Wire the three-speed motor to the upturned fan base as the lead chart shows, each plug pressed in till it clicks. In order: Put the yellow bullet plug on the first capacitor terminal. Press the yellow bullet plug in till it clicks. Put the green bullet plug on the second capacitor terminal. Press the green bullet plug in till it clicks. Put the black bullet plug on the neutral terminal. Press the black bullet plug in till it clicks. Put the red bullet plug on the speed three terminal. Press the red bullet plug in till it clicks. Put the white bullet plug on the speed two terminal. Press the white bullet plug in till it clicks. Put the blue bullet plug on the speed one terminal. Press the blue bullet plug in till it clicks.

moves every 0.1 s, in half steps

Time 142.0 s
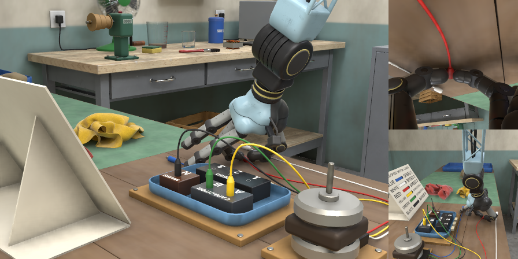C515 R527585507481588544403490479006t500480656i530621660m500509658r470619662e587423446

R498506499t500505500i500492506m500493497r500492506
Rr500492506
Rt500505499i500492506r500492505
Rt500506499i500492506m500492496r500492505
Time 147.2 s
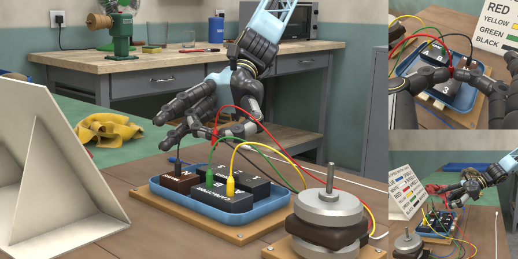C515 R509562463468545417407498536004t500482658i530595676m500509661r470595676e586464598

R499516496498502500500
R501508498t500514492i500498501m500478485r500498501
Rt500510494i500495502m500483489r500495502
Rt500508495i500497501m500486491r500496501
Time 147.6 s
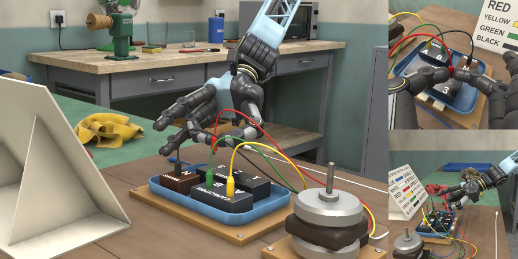C515 R509564462467545417407498536004t500482658i530592677m500509661r470592678e586468599

Ri500499500r500499500
Ri500502499r500502499
R500506500498500500500
R502514501
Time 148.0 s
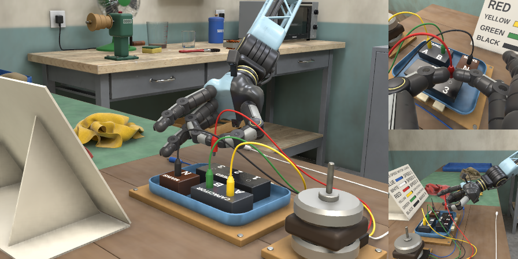C515 R510565462467544417407498536004t500482658i530593677m500509661r470592677e586469599

R502518501
R502518501
R500516500i500502500r500502499
R500512500
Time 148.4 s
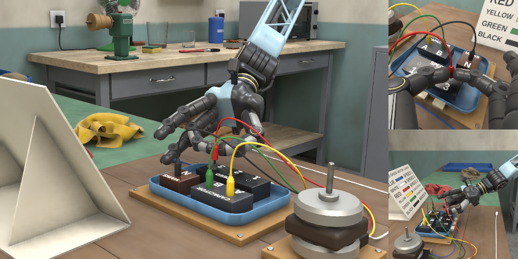C515 R510568462467544417407498536004t500482658i530594676m500509661r470593677e587472599

R500510498
R499508496
R499508496
R500508498
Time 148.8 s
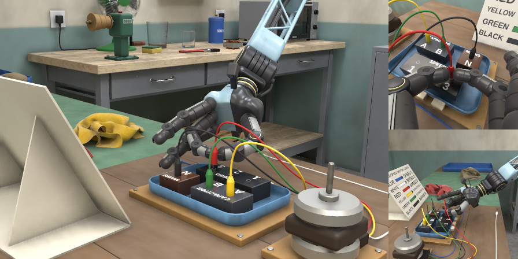C515 R510570462467544417407498536004t500482658i530595677m500509661r470594676e587474598

R500508500
R500510502t500509495
R500512502t500511494m500483489
R501512504t500512493m500481487
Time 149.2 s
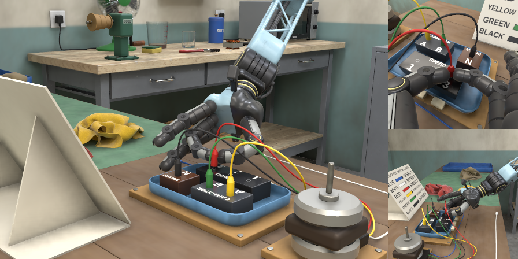C515 R510571462467544416407498536004t500482658i530595677m500509661r470594676e587475598

R500510502t500514491m500478485
Rt500516490m500476483
Rt500517489m500474481
Rm500473480
Rt500516490m500475483
Rt500507496m500488493
R500504500t500499500m500499500
Rm500501500
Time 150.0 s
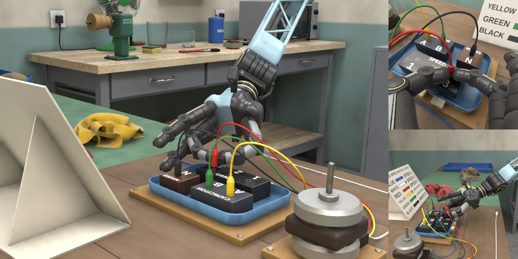C515 R510572463467544417407499536004t500482658i530595677m500509661r470594676e587475598

R500500500t500499500
R500492498t500498500m500502500
R499488496t500497500m500503500
R498488490t500494500i500505497m500507500r500506497
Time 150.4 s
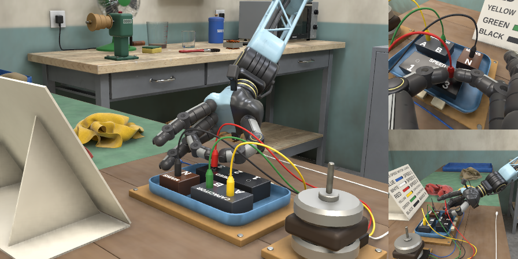C515 R510571462467544417407498536008t500480658i530595677m500512661r470594676e587475598

R497486486t500494500i500517491m500510500r500518491
R499488488i500521488m500508499r500520489
R500492490t500498499i500520487r500519488
R499496494t500501499i500513490m500501499r500512490
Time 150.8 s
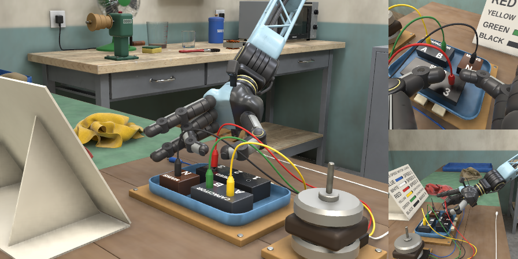C515 R509568460467544417407498536022t500475658i530617664m500520660r470617664e586474597

Rt500502500i500509493r500509492
Rr500506495
Ri500503497
Ri500503497r500502498
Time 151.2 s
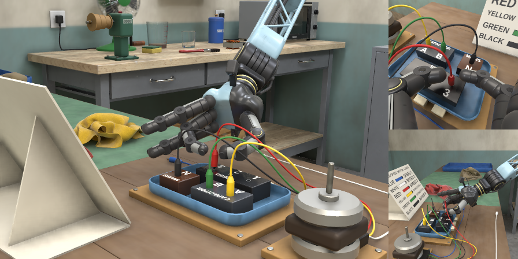C515 R509568460467544417407498536020t500477658i530622660m500520660r470625657e586474597

Rm500499500
R501498504t500503499i500501499m500495498r500498501
Rt500502500i500503497m500499500r500503497
R502500501t500503499i500503498m500497499r500504496
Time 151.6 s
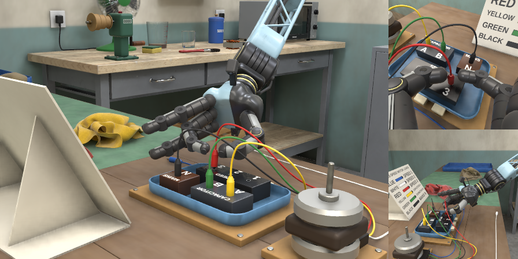C515 R509568460467544417407498536016t500479658i530621661m500518659r470619662e586473597

Rt500499500i500504496m500501501r500506495
Rt500503500m500497501
Rt500504501m500496501
Rt500505500m500495500
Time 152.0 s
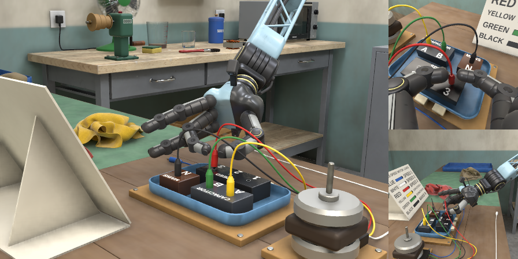C515 R509568460467544417407498536010t500481658i530624657m500515660r470624658e586474598

Rt500505500m500495500
Rt500504500m500495500
Rt500499500m500495500
Rt500503497i500498502m500492495r500499501
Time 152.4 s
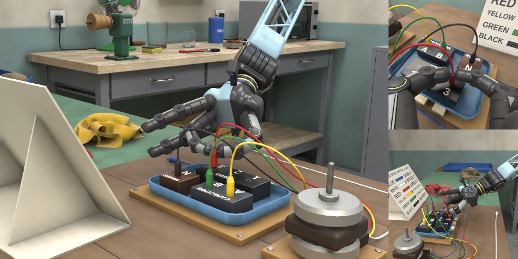C515 R509568460467544417407498536004t500483658i530625657m500511661r470625657e586473598

Rt500510493i500494505m500484488r500495504
Rt500516489i500493506m500477482r500492507
R500500500t500517490i500492506m500476483r500492507
Ri500492506m500476484r500492506
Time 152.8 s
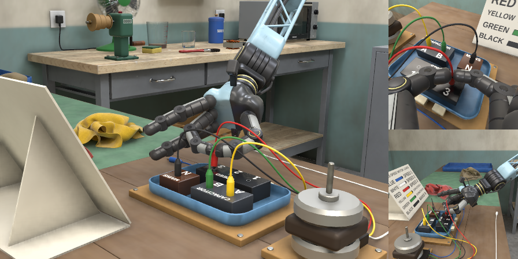C515 R509568460467544417407498536000t500486656i530617663m500509658r470617664e586474598

Rt500515492i500492506m500477485r500492506
Ri500492505m500476485r500492505
R500502500i500492505r500492505
R500504500t500515491i500492505m500476484
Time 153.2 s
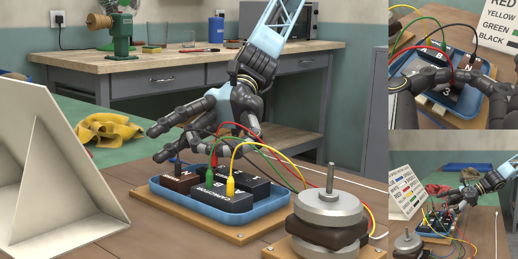C515 R509568460467544417407498536000t500486657i530607670m500509659r470607670e586474598

R500510498i500492505r500493504
R500514498i500492504r500494503
R500518498i500492504r500495503
R500522498i500494503r500496502
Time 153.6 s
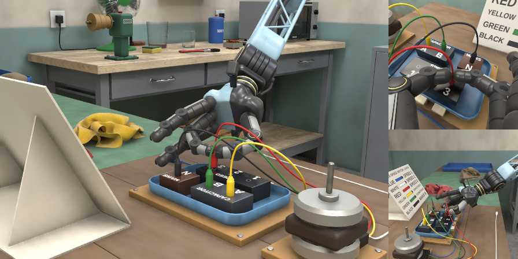C515 R509569460467544417407498536000t500486656i530598675m500510658r470601674e586474597

R500524498i500496502r500496502
R499524496
R500524500
hold
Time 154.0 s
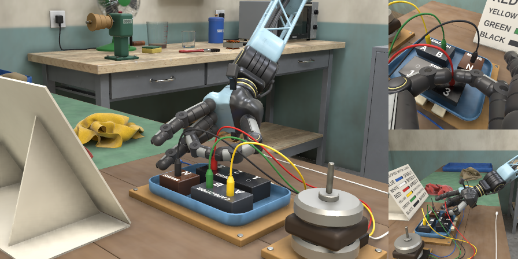C515 R509570459467544417407498536001t500486656i530595676m500510658r470597675e585475597

Rr500498500
R500516500
R500508502t500515492r500498500
R500504502t500512494i500504498m500480488r500504498
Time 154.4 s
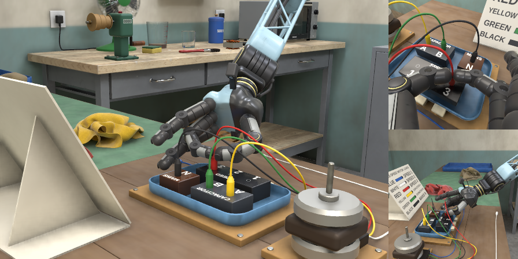C515 R509570460467545417407498536000t500486656i530595676m500509658r470595676e585474597

R500502500t500502498i500516491m500494496r500514493
R500502500t500493502i500522486m500509501r500525485
R500502500t500490502i500524484m500512501r500520487
Rt500490503i500517488m500513502r500515489
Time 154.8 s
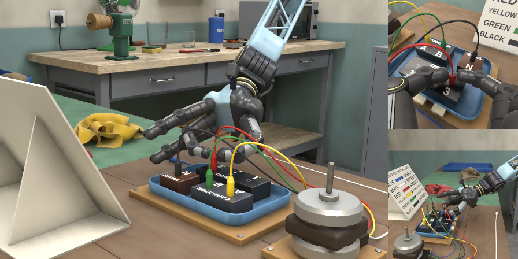C515 R509570460467544417407498536015t500479658i530619661m500518659r470618663e585475597

Rt500494500m500508501r500509493
Rt500498500m500502501
hold
Rm500499500
R504494509
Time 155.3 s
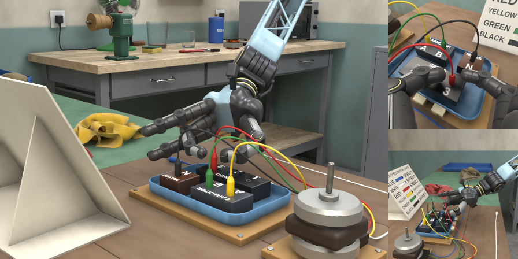C515 R509570460467544417407498536023t500476658i530625657m500522660r470625657e586475597

R510486522
R512474534506496501500
R514466540515494501500
R514460540523492501500
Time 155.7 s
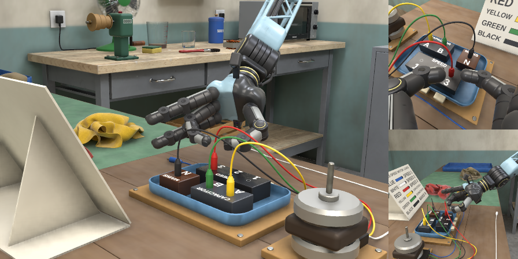C515 R511565466468548418406496534023t500476658i530625657m500522660r470625657e587464600

R515464535525490502500
R512470532527490502500
R511474530527490502500
R510474533529490501500
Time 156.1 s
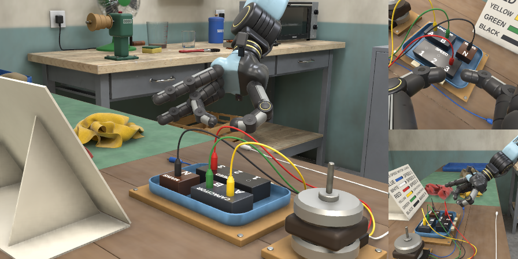C515 R514559474472562427404489527023t500476658i530625657m500522660r470625657e584437593

R512476534530488503500
R513476536532488503500
R514478540532488503500
R515480544535488502500
